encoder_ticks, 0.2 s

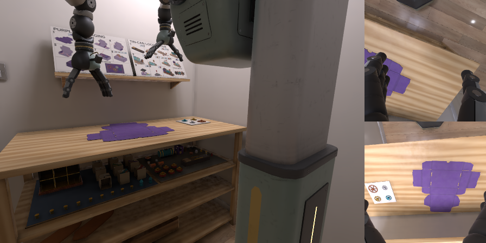R joints 134 11 -127 81 -71 46 64, 586 -95 1210, 0 -1 -100, 0 100 -1, 126, tips 0 -102 125, 23 101 130, 0 101 130, -23 101 130. L joints 123 51 -126 115 -73 14 76, 479 302 1042, -1 -1 -100, -28 96 0, 126, tips 0 76 145, 23 -74 147, 0 -74 147, -23 -74 147. Torso joints 798. Base. Camera -277 402 1059, 80 -57 -18, -58 -82 1
3570,2172,603,2971,1237,2573,2772,126,0,-102,125,23,101,130,0,101,130,-23,101,130,3448,2632,611,3359,1216,2210,2909,126,0,76,145,23,-74,147,0,-74,147,-23,-74,147,798,0,0,2048

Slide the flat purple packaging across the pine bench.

3571,2179,604,2976,1238,2570,2772,126,0,-103,125,23,102,128,0,102,128,-23,102,128,3449,2629,613,3362,1214,2211,2915,126,0,76,145,23,-74,147,0,-74,147,-23,-74,147,798,1,5,2048
